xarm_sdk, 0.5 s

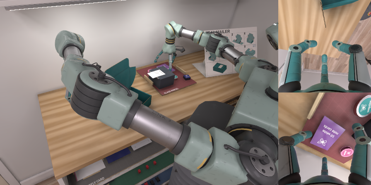R 590 -484 53, 0 0 -100, 30 95 0, 127, tips 0 -46 145, 73 42 146, -73 42 146. L 620 196 168, -3 0 -100, -94 -35 3, 48, tips 0 32 146, 28 -16 147, -27 -16 147. Base. Camera 117 521 650, 45 -65 -62, -81 -59 3
right.set_servo_cartesian([590.2, -484.3, 52.9, -179.8, -0.2, 162.6])
right.set_gripper_position(759)
right.move_thumb(0.0, -45.7, 144.8)
right.move_index(73.0, 42.4, 145.8)
right.move_middle(-72.8, 42.1, 145.7)
left.set_servo_cartesian([620.3, 195.8, 168.2, 178.2, 0.8, -69.8])
left.set_gripper_position(286)
left.move_thumb(0.0, 31.9, 146.4)
left.move_index(27.8, -16.1, 146.5)
left.move_middle(-27.3, -16.2, 146.7)
base.move(0.0, 0.0, 0.0)

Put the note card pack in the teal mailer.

right.set_servo_cartesian([590.7, -485.7, 22.7, -179.9, -0.1, 162.7])
right.set_gripper_position(761)
right.move_thumb(0.0, -45.8, 144.8)
right.move_index(73.0, 41.8, 145.5)
right.move_middle(-72.8, 42.2, 145.7)
left.set_servo_cartesian([620.1, 196.1, 168.4, 178.2, 0.8, -69.8])
left.set_gripper_position(289)
left.move_index(27.8, -16.1, 147.2)
left.move_middle(-27.4, -16.3, 146.6)
base.move(0.1, -0.3, 0.0)
